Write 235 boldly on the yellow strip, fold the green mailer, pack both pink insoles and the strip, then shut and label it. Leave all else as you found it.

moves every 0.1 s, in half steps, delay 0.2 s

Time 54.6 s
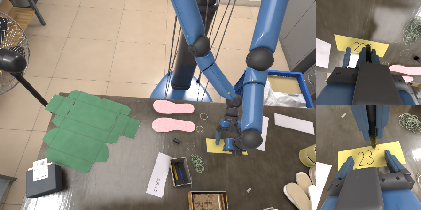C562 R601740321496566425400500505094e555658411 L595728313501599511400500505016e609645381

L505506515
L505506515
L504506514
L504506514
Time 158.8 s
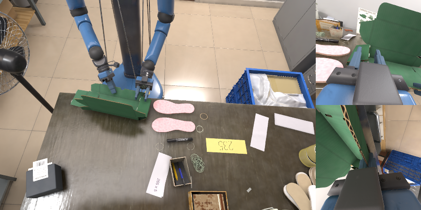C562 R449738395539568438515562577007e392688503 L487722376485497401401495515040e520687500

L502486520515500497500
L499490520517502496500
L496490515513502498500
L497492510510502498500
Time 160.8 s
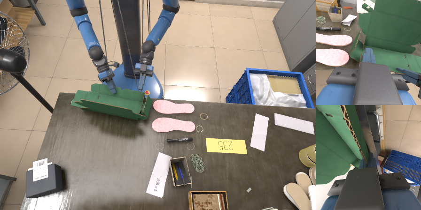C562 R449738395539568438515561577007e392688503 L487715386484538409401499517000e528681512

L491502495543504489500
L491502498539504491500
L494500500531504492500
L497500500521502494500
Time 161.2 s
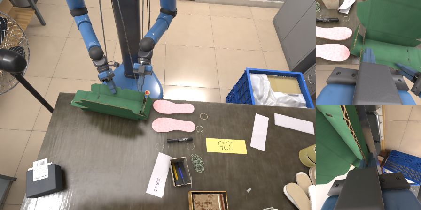C562 R449738395539568438515561577007e392688503 L485715386486562423402501518000e524684507

L498500499511500496500
hold
hold
hold
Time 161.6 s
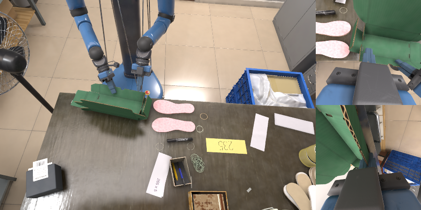C562 R449738395539568438515561577007e392688503 L485715386488572432402502520000e521687499

hold
hold
L503500500
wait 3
R500502500506498502500 L520494504501498508540
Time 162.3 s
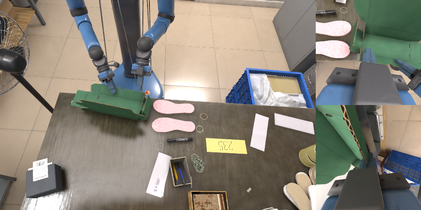C562 R449738395539568438515561577007e392688503 L485715386488572432402502520000e521687499

R502500501510498501500 L542488507501494517540
R501500498517498499500 L559484505502490525540
R500500494525496498500 L568484500503490534540
R499500492531496497500 L568502485504492538538
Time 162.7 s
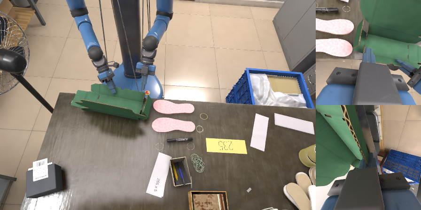C562 R449738395540571442515558580007e393688502 L491713387483571432402493517000e518686503

R499498492534496497500 L561520465503496539500
R498498490537496497500 L546538455502498541500
R499500489538496496500 L531546458502498538500
R501502490538496496500 L513544472502498528500
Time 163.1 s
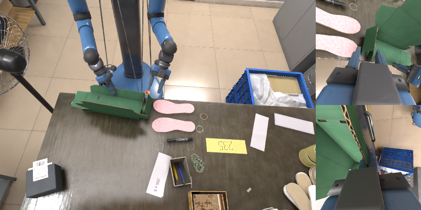C562 R449737394544580460515537592007e398690495 L505715382466566432407465512045e505687500

R499502492537496497500 L500536484501498517500
R499502492534496497500 L495520493502500507500
R501502493528496498500 L497506497
R501502496520496498500
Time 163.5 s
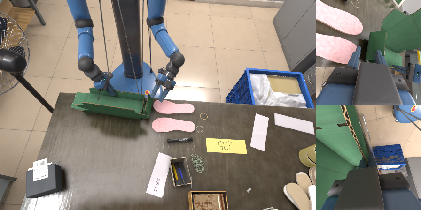C562 R449736392549586484513511599007e403691481 L507724377455559433416448510045e504689491

R500504497514498499500
hold
L500500500
hold
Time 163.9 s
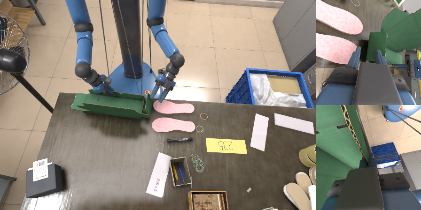C562 R449736391550586497511497599007e405691472 L507724377455559433416447510045e504689490

R502504501502498501500
hold
L498502499500500503500
L487512500501500511500
L474522499501500517500
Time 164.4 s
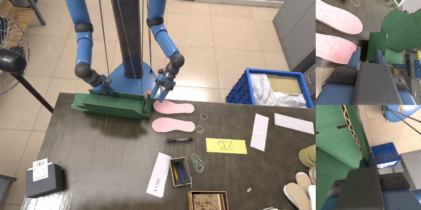C562 R449736391550586497511497599007e405691471 L507724377455559433416447510045e504689490

L463524500503500518500
L459518502503500515500
L456508502
L456504502
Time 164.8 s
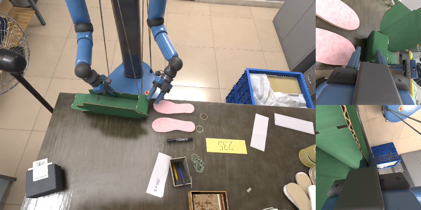C562 R449736391550586497511497599007e405691471 L501728376448554434423437510046e505690490

L459500499498500496500
L463496497498500490500
L475498495496498483500
L488498492490496478500
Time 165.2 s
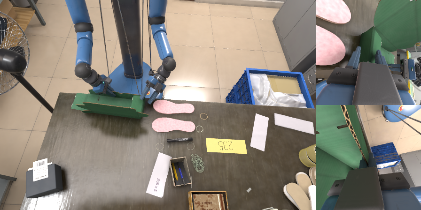C562 R449736391550586497511497599007e405691471 L492728377448554434423437510045e507689493

L492498494487494476500
L495498493488494474500
L495498493488494474500
L495500493487496476500
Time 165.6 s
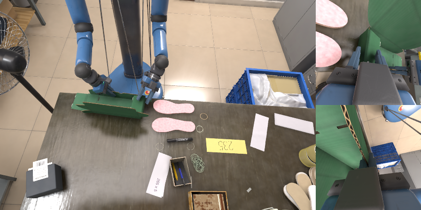C562 R449736391550586497511497599007e405691471 L489728376460557428413452511045e510688497

L496502492484496479500
L499502489481494482500
L499502489479494482500
L499504489477496483500
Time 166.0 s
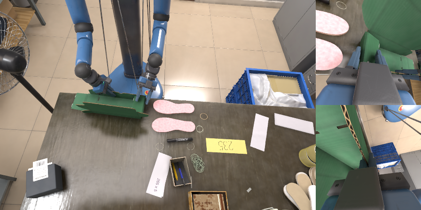C562 R449736391550586497511497599007e405691471 L488728374472554421406469512046e514688499

L499504489477496483500
L498502490480496483500
L498502490483496486500
L499502492488498490500
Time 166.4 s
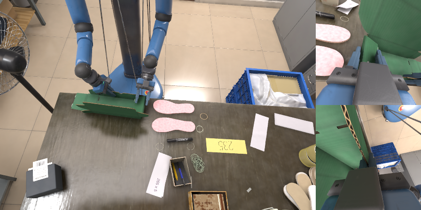C562 R449736391550587497511497599007e405691471 L488728372482543411402484513046e517687500

L498502493489498491500
L500502494489498491500
L499500492488498492500
L501498490488498495500
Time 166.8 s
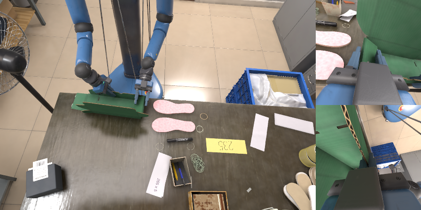C562 R449736391550587497511497599007e405691471 L487728370486535407401493512046e519687499

L499496489488498495500
L499498489490498497500
L499498489490498497500
L501498490490500497500
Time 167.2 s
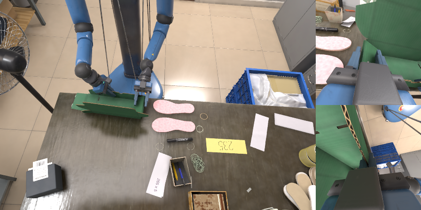C562 R449736391550587497511497599007e405691471 L487728368489527404401499511046e519688497

L499496492491500498500
L499496492493500499500
hold
L500500497498500499500
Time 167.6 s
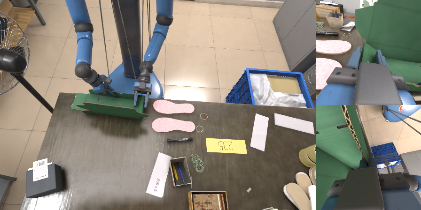C562 R449736391550587497511497599007e405691471 L487727367489521403401501511046e518688495

hold
hold
L500500497497500500500
L498500496494500500500
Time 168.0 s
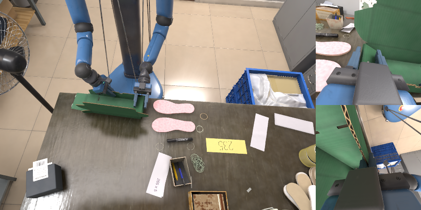C562 R449736391550587497511497599007e405691471 L486727366489519403401502512046e518689494

L500500494494500500500
L500498494494500500500
L500498494493498502500
L498498493490498502500
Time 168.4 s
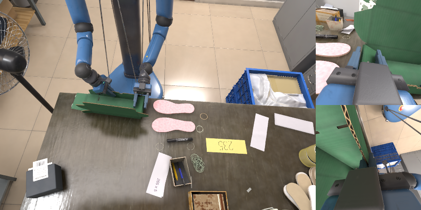C562 R449736391550587497511497599007e405691471 L486727366489516402401502512046e518689494

L498500496489500501500
L500502497490500499500
L500504497490500499500
L500506497490500499500
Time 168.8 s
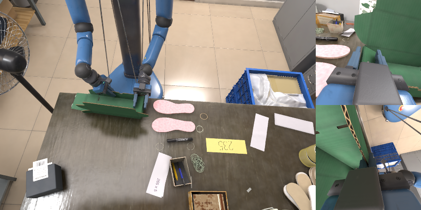C562 R449736391550587497511497599007e405691471 L486726365489509401401501511046e517689492

hold
hold
hold
R500502497500500500500
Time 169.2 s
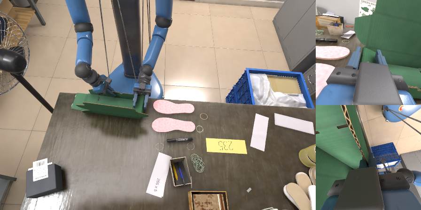C562 R449736391550587497511497599007e405691471 L486725365488505401401500512046e517689492

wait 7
R500502497500500500529
hold
hold
hold
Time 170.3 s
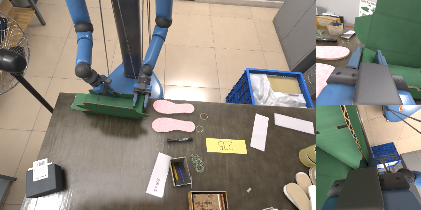C562 R449736391550587496512497599007e405691471 L486725365488505401401499512046e517689492

hold
hold
R498496499
R492484501502498501500
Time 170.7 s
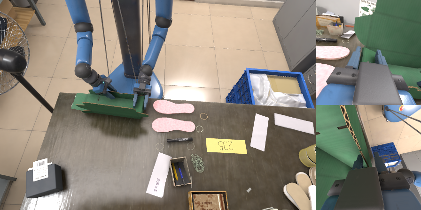C562 R448737391550587496512498599036e405691471 L486725365488505401401499512046e517689492

R483470501
R476460501
R470458498501500498500
R462460492501502496500
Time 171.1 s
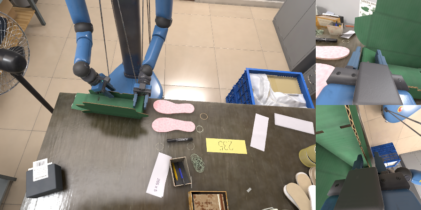C562 R446733391549587497511497599036e405691471 L486725365488505401401499512046e517689492

R453466484499502492500
R443476475497500485500
R435486468497500482500
R435494463498502480500
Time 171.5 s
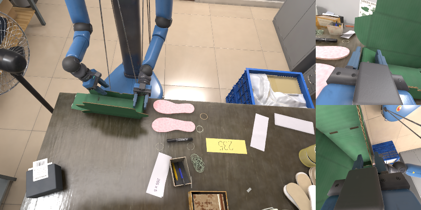C562 R438724390553585496512497599036e404691470 L486725365488505401401499512046e517689492

R437500463500502482500
R440506459504502483500
R443512459509500484500
R446514459509500484500
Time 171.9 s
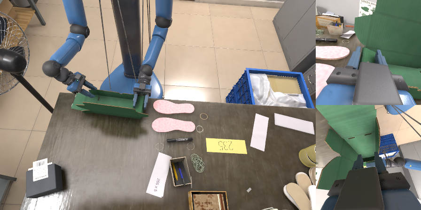C562 R424722383565576494512497599036e400690463 L486725365488505401401499512046e517689492

R453514457509502484500
R464512453511504481500
R475510452512504479500 L500510500495498496500
R484508457513504482500
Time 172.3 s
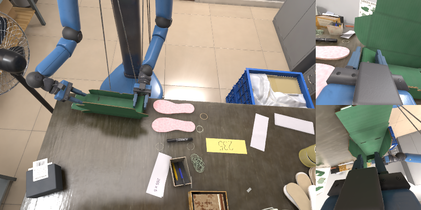C562 R412724374574567498512489599036e393686451 L486725365488505401401499512046e517689492

R490506465509504487500
R494504479504502493500
hold
hold
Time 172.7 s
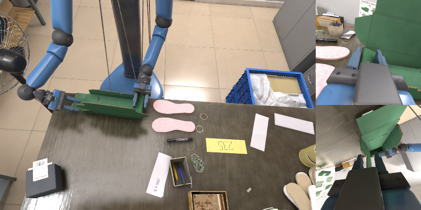C562 R407726365583555501512479597036e387679437 L486725365488505401401499512045e517689492

hold
hold
hold
hold
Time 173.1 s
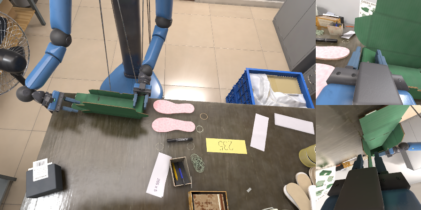C562 R407726365584555501512479597036e386678436 L486725365488505401401500512045e517689491

R500502500
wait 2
R504500498
R521504494500500497500
R536510491498500493500
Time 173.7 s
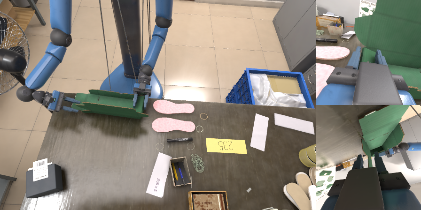C562 R407726365584555501512479597036e386678437 L486725365488505401401500512045e517689492

R546514489496502492500
R552516492496502492500
R555524494
R556530495
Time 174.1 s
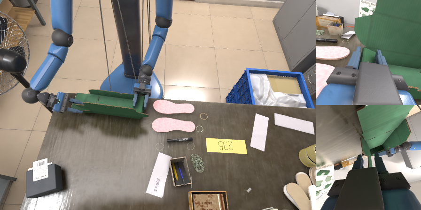C562 R414728364586551500512480597036e388679437 L486725365488505401401500512045e517689492

R549528497
R537522497
R520512498 L498512499
R506504500
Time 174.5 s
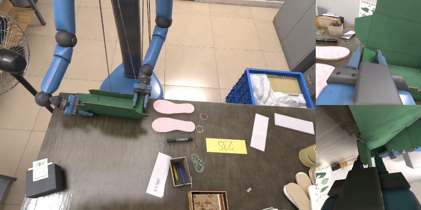C562 R426733363587549500512480597036e393679437 L486725365488505401401500511045e517689492

hold
hold
hold
R500502497
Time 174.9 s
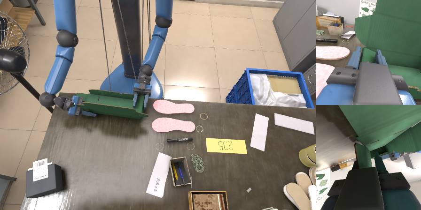C562 R428735363587549499512480597036e394680437 L486725365488505401401500512045e517689491

R500502497501500498464
hold
hold
hold
hold
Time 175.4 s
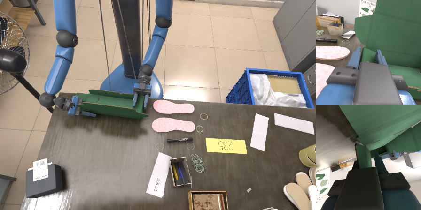C562 R428735363587549499512480597032e393679436 L486725365488505401401500512045e517689491

hold
hold
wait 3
R502500501499500502500
R502500501493500502500
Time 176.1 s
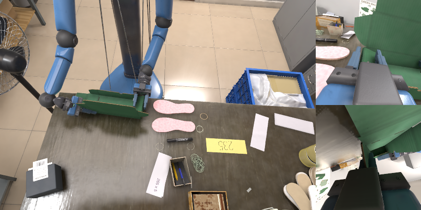C562 R428735363587549499512480597007e393679436 L486725365488505401401500512045e517689491

R503500503487500502500
R502500504482498503500
R503500505479498503500
R503500505479500503500
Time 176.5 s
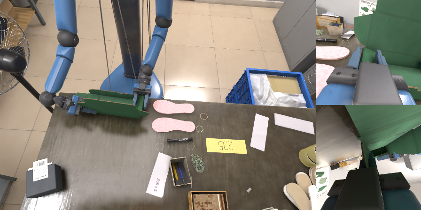C562 R428735363587549496512486598007e394681439 L486725365488505401401500512045e517689492

R503500505482500503500
R502500504485500503500
R503500503487500502500
R503502503490500502500
